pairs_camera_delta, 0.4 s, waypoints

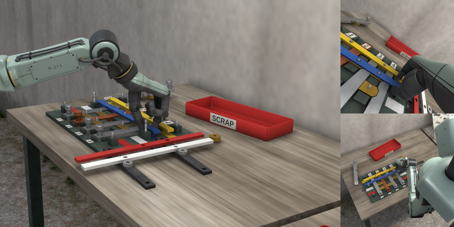R -57 31 1488, 3 95 32, 86 -18 47, 4, tips 20 39 149, 21 74 150, 8 53 84, -13 49 74. Base. Camera 501, 1 -95 -30

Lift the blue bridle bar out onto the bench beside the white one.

position x=-4 y=-20 z=-7 rotation rx=+0.0 ry=+0.0 rz=-0.1 grip=-4 thumb thumb_x=+1 thumb_y=+16 thumb_z=-5 index index_x=+2 index_y=-15 index_z=-5 middle middle_x=+0 middle_y=+1 middle_z=-4 ring ring_x=+0 ring_y=+1 ring_z=-3 | base forward=+0 left=+0 turn_left=+0.0
